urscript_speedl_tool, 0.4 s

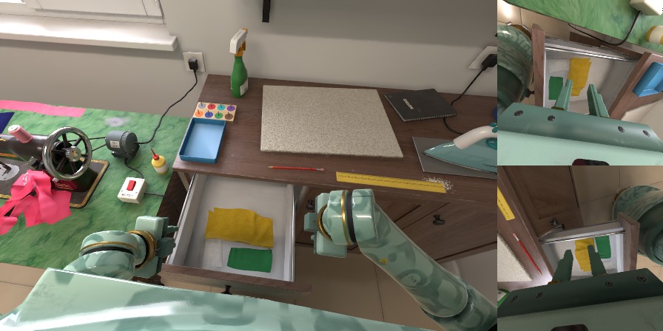R 157 511 168, 3 97 23, -13 24 -96, 29. L -190 555 162, 13 90 42, 11 -43 89, 29. Base. Head 8 56. Camera 1390, 0 83 56, 100 0 0

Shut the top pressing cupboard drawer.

speedl(in_tool([0.000, 0.000, 0.000, 0.00, 0.00, 0.00]), a=5) # right
rq_move(188) # right
speedl(in_tool([0.002, -0.026, 0.000, 0.00, -0.01, 0.02]), a=5) # left
rq_move(209) # left
set_base([0.000, 0.000, 0.000])
set_head([0.00, 0.00])
